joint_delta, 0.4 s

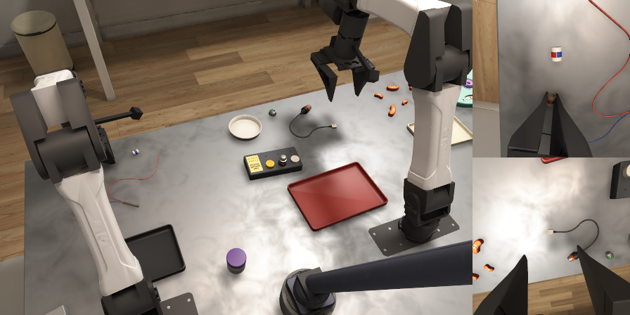R joints 0 27 72 83 87 0, 399 -293 118, -4 5 -100, 1 100 5, 75. L joints -6 36 82 62 91 84, 479 301 12, 0 1 -100, -100 0 0, 11. Camera -174 213 719, 60 -23 -77, -34 -94 1

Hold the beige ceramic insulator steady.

L500500500503500496498
